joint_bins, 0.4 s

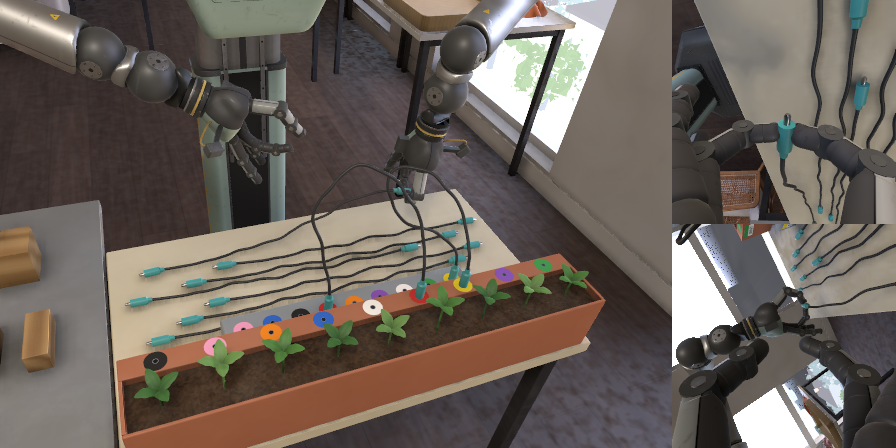R joints 95 67 -120 137 -8 -1 -92, 420 -38 240, 25 86 -45, -39 -33 -86, 27, tips 0 -23 145, 23 102 129, 0 21 147, -23 103 129. L joints 90 50 -108 116 -68 0 -41, 423 207 74, -9 -13 -99, 96 -26 -5, 6, tips 0 14 128, 23 -78 144, 0 -10 130, -23 -78 145. Torso joints 743. Base. Camera 1162 -278 711, -70 32 -64, 36 93 7

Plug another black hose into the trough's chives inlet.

111 66 142 129 140 70 149 53 128 128 128 128 128 128 128 128 128 128 128 128 140 142 131 118 121 173 60 0 128 128 128 128 128 128 128 128 128 128 128 128 129 128 128 128
